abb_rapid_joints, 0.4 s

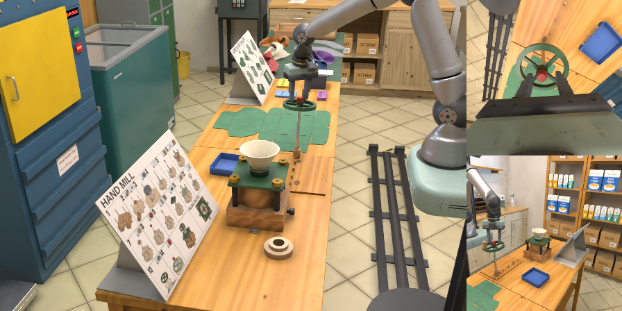R joints 25 20 12 103 -9 54 -130, 521 -147 250, 5 -8 -100, 85 53 0, 46. Torso joints 576. Base. Camera 382 1473 851, 20 -87 -46, -98 -22 -2
MoveAbsJ [25.2,19.8,12.0,102.6,-9.5,54.4,-130.5], vmax, fine, tool0;
g_MoveTo 45.8;
Set_torso [575.9];
Set_base [0.0,0.0,0.0];

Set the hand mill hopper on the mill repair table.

MoveAbsJ [23.6,16.5,12.2,99.6,-8.9,60.2,-126.2], vmax, fine, tool0;
